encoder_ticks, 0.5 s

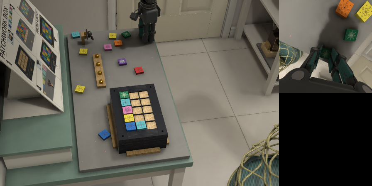R joints 135 38 29 103 -57 -58 6, 746 -300 842, 0 1 -100, 51 -86 0, 30. Torso joints 486. Camera 612 1012 1916, 8 -67 -74, -99 -15 3
3584,2475,2374,3217,1396,1388,2113,30,486

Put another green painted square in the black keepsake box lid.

3595,2468,2380,3217,1408,1377,2117,26,486
